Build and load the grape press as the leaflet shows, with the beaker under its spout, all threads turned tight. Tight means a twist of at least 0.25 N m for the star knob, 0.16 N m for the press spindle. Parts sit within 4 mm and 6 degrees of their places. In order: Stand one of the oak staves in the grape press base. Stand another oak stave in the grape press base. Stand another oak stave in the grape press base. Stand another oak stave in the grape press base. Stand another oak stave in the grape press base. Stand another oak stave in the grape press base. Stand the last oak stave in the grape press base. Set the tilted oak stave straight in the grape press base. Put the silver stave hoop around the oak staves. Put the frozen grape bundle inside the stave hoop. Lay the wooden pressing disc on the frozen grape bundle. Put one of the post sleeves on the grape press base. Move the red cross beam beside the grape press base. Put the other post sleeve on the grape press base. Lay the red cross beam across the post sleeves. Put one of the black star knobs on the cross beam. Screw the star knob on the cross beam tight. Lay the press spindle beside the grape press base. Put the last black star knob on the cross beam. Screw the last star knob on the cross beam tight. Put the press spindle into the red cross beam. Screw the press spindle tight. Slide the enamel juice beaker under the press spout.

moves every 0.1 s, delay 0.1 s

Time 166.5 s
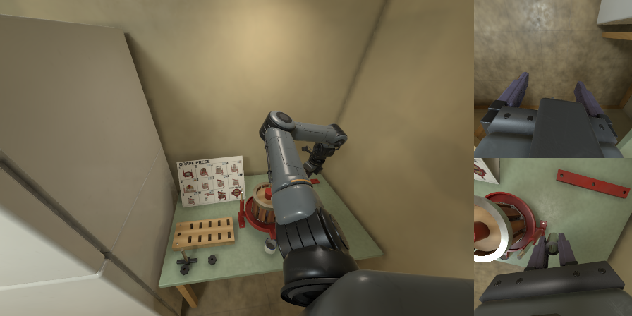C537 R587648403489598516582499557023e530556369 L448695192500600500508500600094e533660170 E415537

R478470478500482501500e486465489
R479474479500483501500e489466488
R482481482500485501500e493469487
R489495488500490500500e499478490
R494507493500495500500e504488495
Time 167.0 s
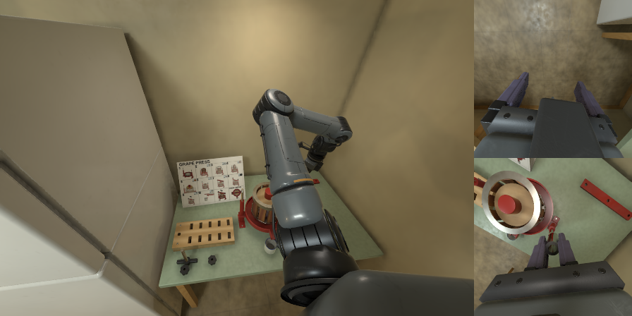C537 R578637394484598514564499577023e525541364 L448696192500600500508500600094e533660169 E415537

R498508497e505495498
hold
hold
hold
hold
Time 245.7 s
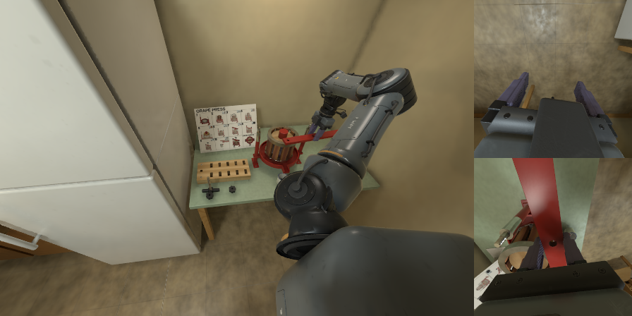C546 R596630416487599497523500403040e588542346 L448692193500600500508500600094e533657172 E415546

R458475522500504501500
R459475522500504500500
R459478523500504500500e471491515
R463490521500503500500e473496515
R468503517500503500500
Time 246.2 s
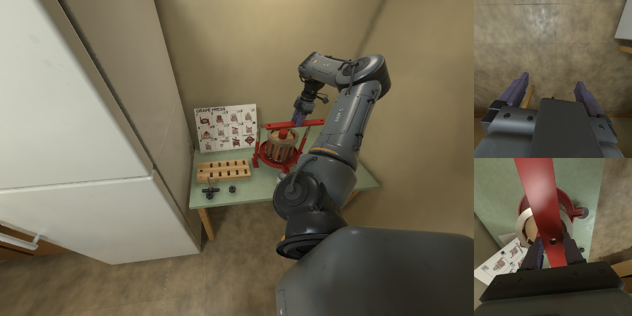C546 R573617428487599498514500401040e575537354 L448692193500600500508500600094e533657172 E415546

R481512509
R494515504
R500509501
hold
hold
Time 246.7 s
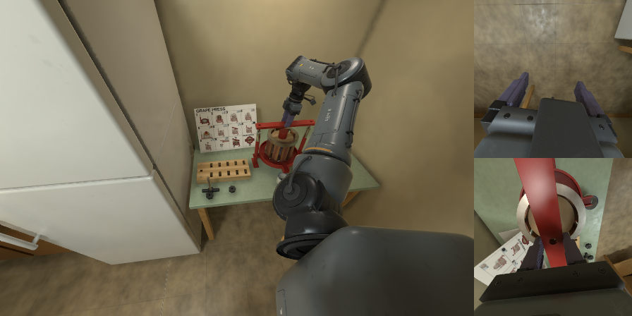C546 R564623433487599498512500401040e570541359 L448692193500600500508500600094e533657172 E415546

hold
hold
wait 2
R501503501
R501507501
R500511501
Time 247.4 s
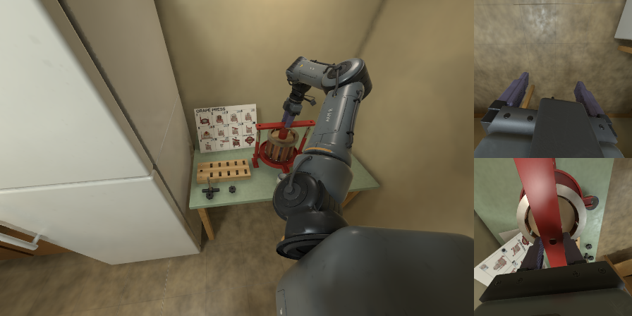C546 R564624433487599498512500401040e571541358 L448692193500600500508500600094e533657172 E415546

R500512500
R500513500
R500511501
R500506501
hold
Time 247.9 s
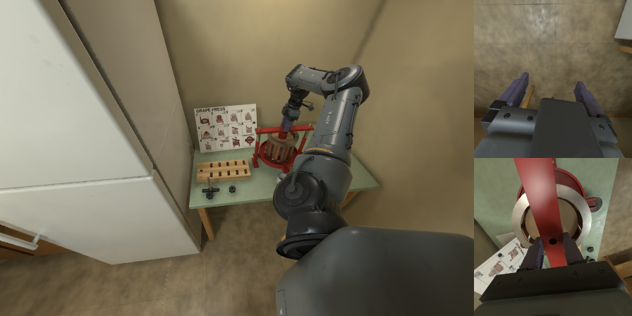C546 R564631433487599498512500401040e572545359 L448692193500600500508500600094e533657172 E415546

hold
hold
R500502501500500500521
hold
hold
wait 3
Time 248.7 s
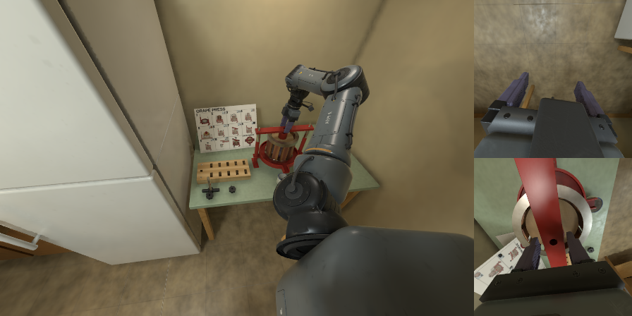C546 R565631433487599498512500401060e572545359 L448692193500600500508500600094e533657172 E415546

R499489499
R498472498501499500500
R491465492501495500503
R479473483501490499500
R469490475502485499500
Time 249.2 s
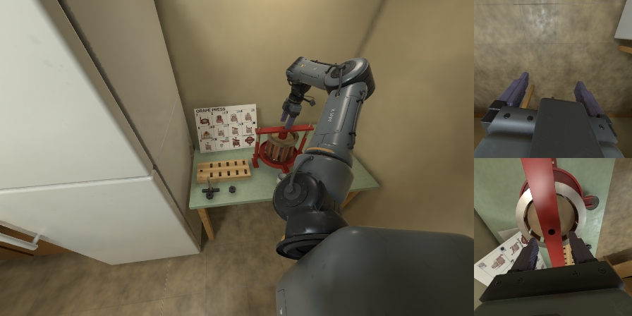C546 R563621432487599499515501401061e572539357 L448692193500600500508500600094e533657171 E415546

R465507471502483499500
R464518470502482499500
R463522471502482498500
R462522471502482499500
R463522471501482499500
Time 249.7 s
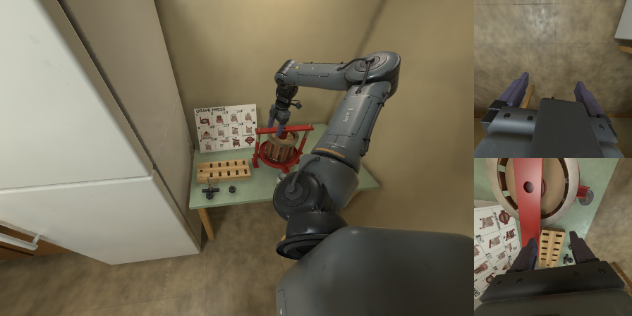C546 R544625417491600499545504411064e579536350 L448692193500600500508500600094e533657171 E415546

R464521471501482498500
R463522470501482498500
R463522470502482499500
R463522471501482499500
R463522471501482498500
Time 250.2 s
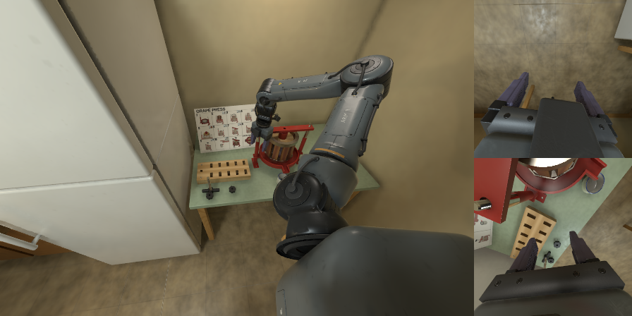C546 R524637400494600500573504432064e577538353 L448692193500600500508500600094e533657171 E415546

R464522471501482498500
R465525472501483499500
R467529473501484499500
R468533475500485499500
R471537477500486498500
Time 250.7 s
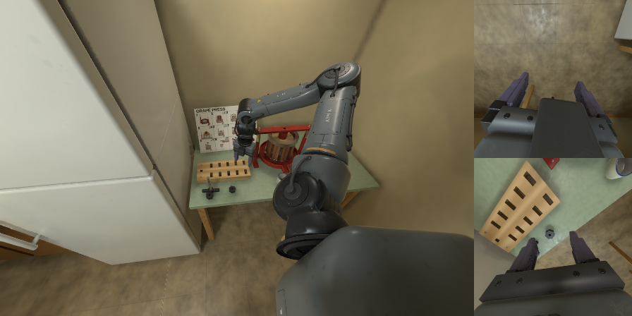C546 R504651385497600500591503460064e566544362 L448692193500600500508500600094e533657171 E415546

R476542481501488499500
R482546485501491499500
R488547490500494499500
R492546494500496500500
R496538497
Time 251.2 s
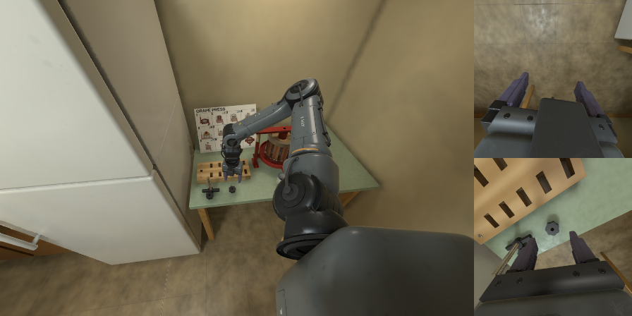C546 R493674375500600500598500479064e550558371 L448692193500600500508500600094e533657171 E415546

R499527499
R500515501
R500506501
hold
hold
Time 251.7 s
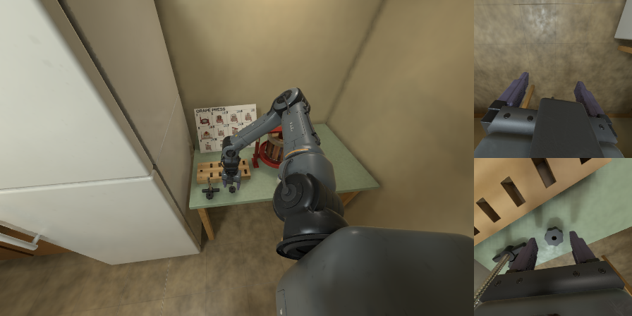C546 R491687375500600501598501480064e544565373 L448692193500600500508500600094e533657172 E415546

hold
hold
R500511499
R500521498
R500521497499499499500
R500514499
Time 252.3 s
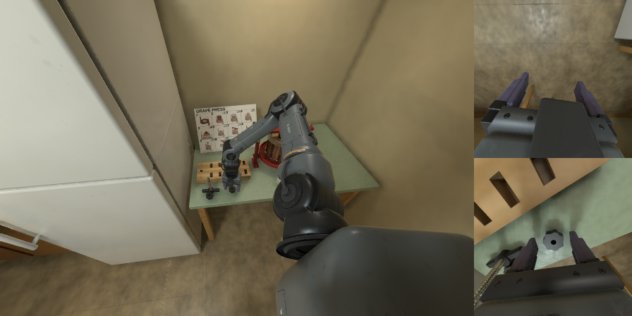C546 R491693374500600500598500481064e542568373 L448692193500600500508500600094e533657172 E415546

R501507500
R501502500
hold
R500500500500500500472
hold
R500500500
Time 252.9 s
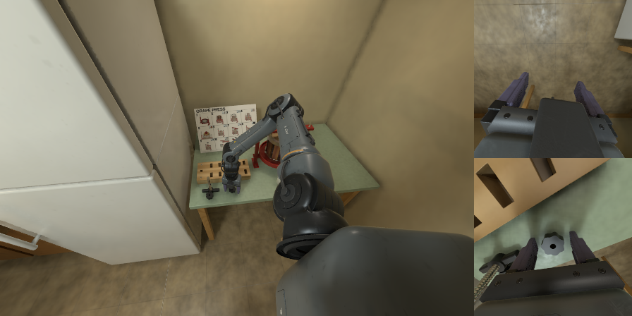C546 R492696374500600500598500481064e540570373 L448692193500600500508500600094e533657172 E415546

hold
hold
hold
R500497500
R500481500500500500494
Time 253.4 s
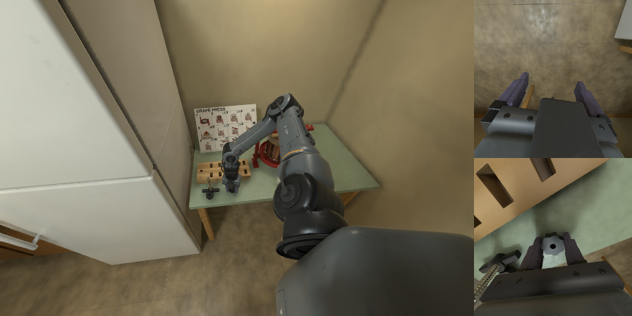C546 R492696374500600500598500481041e540570373 L448692193500600500508500600094e533657172 E415546

R501463501
R506452503500497500500e526474494
R512450505500494500500
R520452507500491500500
R528456510500488500500
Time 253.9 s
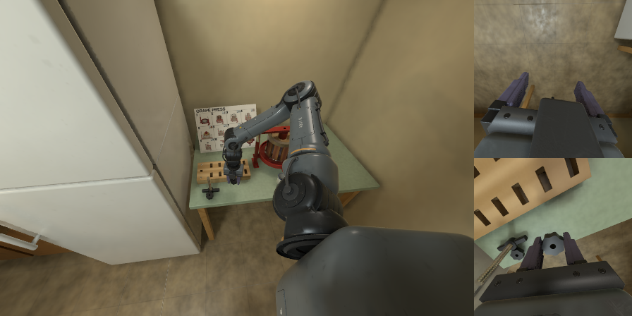C546 R497671376500600501599500489040e554555369 L448692193500600500508500600094e533657172 E415546

R535463512499485500500
R540470514499482500500
R542476514500481500500
R541480514500482500500e523476478
R541482515500482500500e522479478
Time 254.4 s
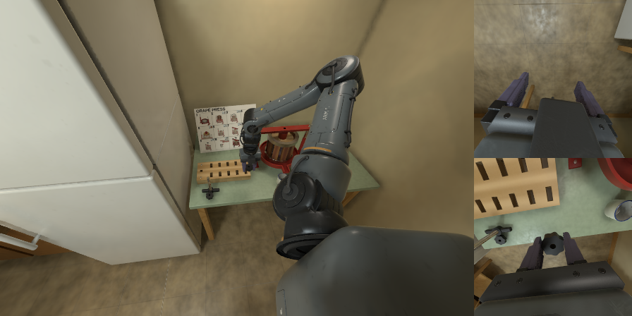C546 R518655383500600500598500522040e569537357 L448692193500600500508500600094e533657172 E415546

R541482516500481500500
R541482517500481500500
R540481519500482500500
R539481520500482500500
R538482521500481500500
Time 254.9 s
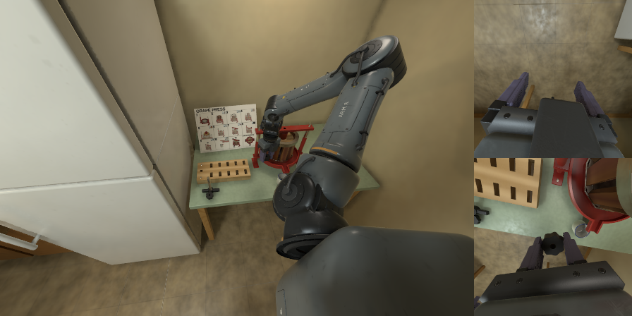C546 R538646392500600500586500551040e575528348 L448692193500600500508500600094e533657172 E415546

R538482522500481500500
R537481523501481500500
R537481524501481500500
R536482524500481500500
R535482525500482500500
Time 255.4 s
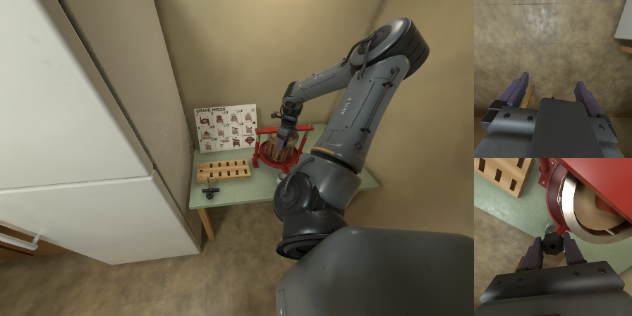C546 R558636404500600500562500578040e574521343 L448692193500600500508500600094e533657172 E415546

R535481526500482499500
R535482527501481499500
R535482527501481500500
R535482527500481500500
R535481527500481500500
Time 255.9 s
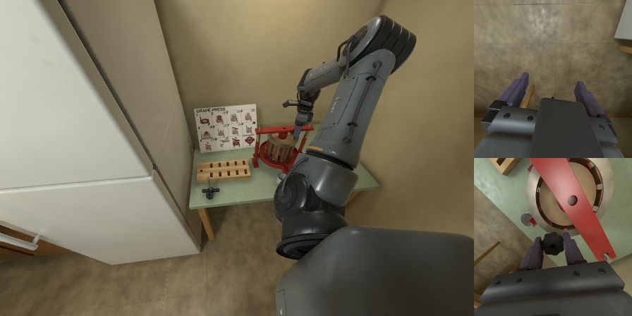C546 R578626419500600500531500595040e569520346 L448692193500600500508500600094e533657172 E415546

R534482528500482500500
R533482528500482500500
R531483527501483500500
R527485524501485499500
R519490517500489499500
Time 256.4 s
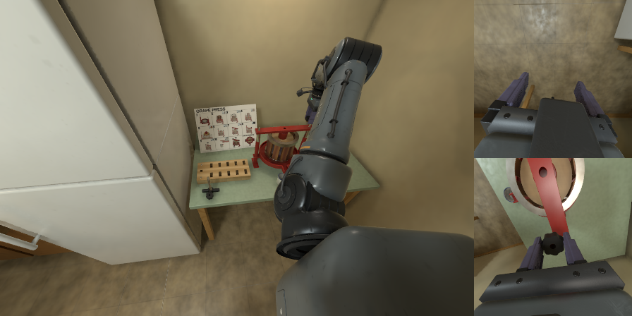C546 R596616434500600500497500600040e565529355 L448692193500600500508500600094e533657172 E415546

R512494511500493500500
R506497505
R502499501501499500500
hold
R500500500500500500500
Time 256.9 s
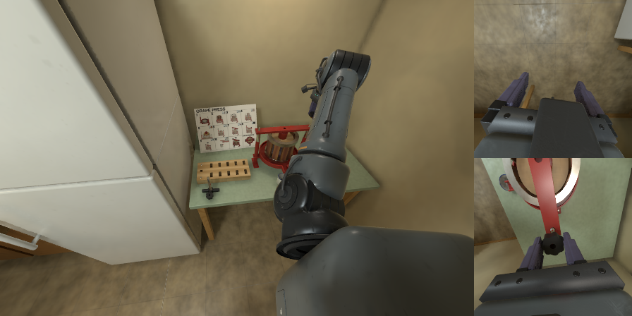C546 R600614438500600500488500599040e565535358 L448692193500600500508500600094e533657172 E415546

hold
hold
hold
R501511501
R502522501500500499500
R502524500
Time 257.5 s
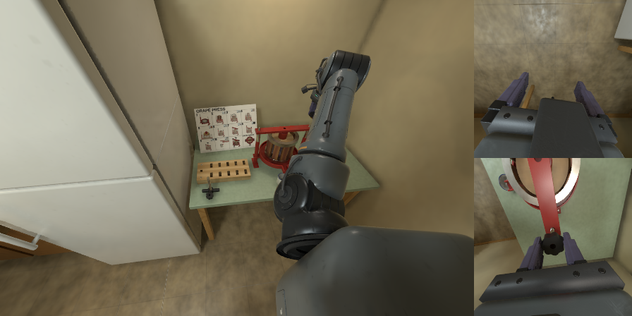C546 R600617438500600500488500599040e565537359 L448692193500600500508500600094e533657172 E415546

R502520499
R501514500
R500511500
R500509500
R500511501
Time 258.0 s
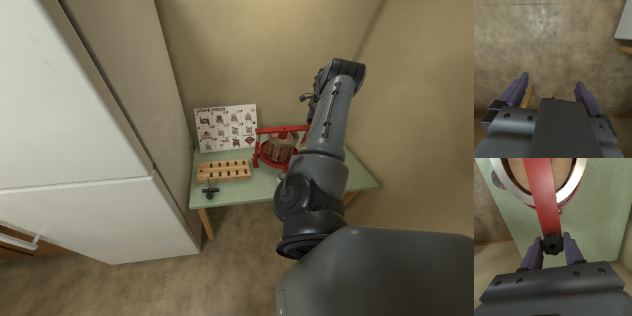C546 R601625438501600500488500599041e566540360 L448692193500600500508500600094e533657171 E415546

R499511501
hold
hold
R499502501
hold
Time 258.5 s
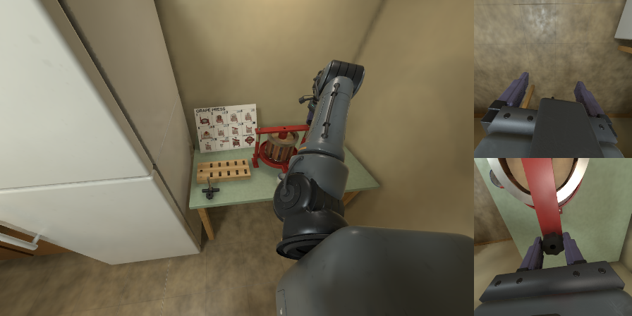C546 R601627437501600499488501599040e566541361 L448692193500600500508500600094e533657172 E415546

R499502502500503500500
R499502502500522500500
R499502502501542500500
R499502502502551500500
R499502503502553500500e505514503
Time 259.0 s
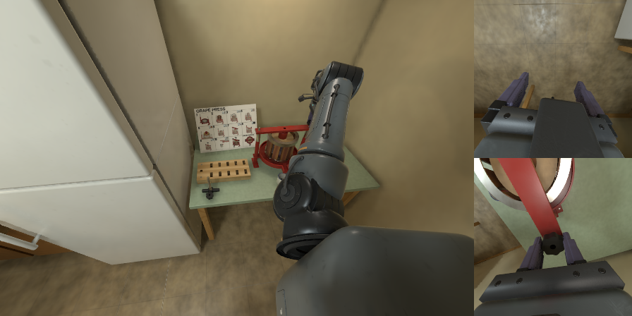C546 R601627437502600498520501598040e566542361 L448692193500600500508500600094e533657172 E415546

R499502503502553500500
R499502504502553500500
R500502504502553499500
R501502504502553499500
R501501504502553499500e496522508
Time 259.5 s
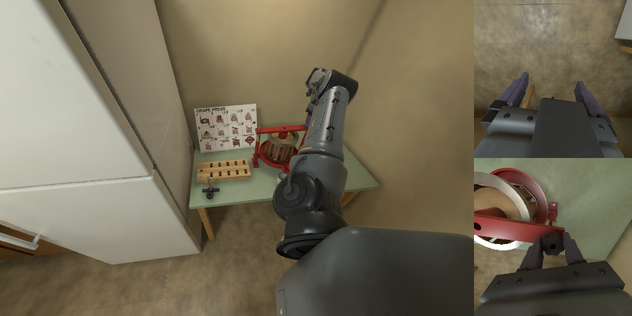C546 R601627437500600498596500527040e567551364 L448692193500600500508500600094e534657172 E415546

R501501504502553498500e492523509
R501501504501553498500
R502501504501554499500
R502501504501554499500
R502501504501549498500
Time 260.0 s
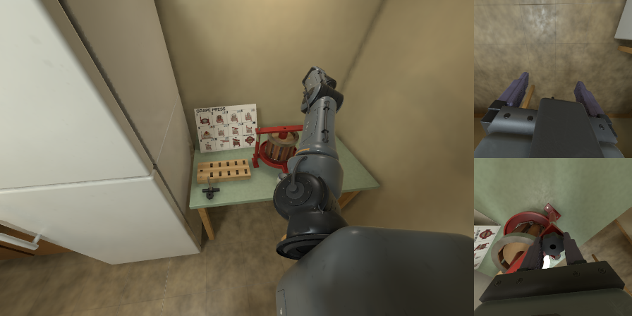C546 R601628437500600499581500441040e564559367 L448692193500600500508500600094e534657172 E415546

R502501504501531498500e499503501
Re501499500
hold
hold
R502501504501522499500e500501500
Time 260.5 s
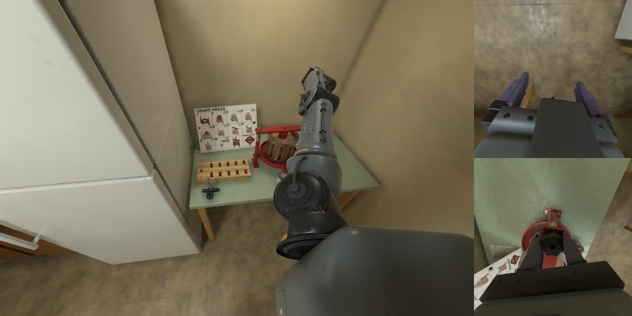C546 R601628437500600499545499411040e563561368 L448692193500600500508500600094e534657172 E415546

R502501504501545499500e499504501
R502501503501553499500e499503500
R502501503501553499500e500500499
R502501503501553498500
R503501503501553498500e500502501
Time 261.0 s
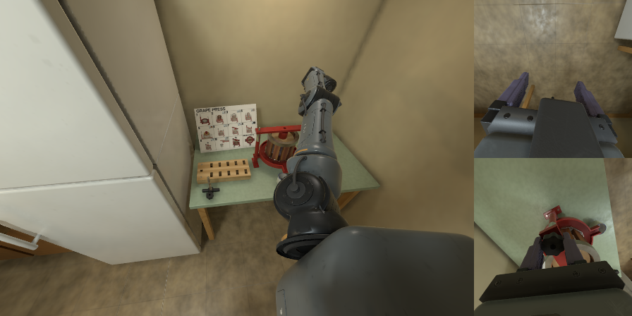C546 R601627437500600499474499403040e563561368 L448692193500600500508500600094e534657172 E415546

R502501503501553499500e500499499
R502501503501553499500
R502501502501553499500e499502500
R502501502501553499500e501499499
R502501502501553499500e502498499
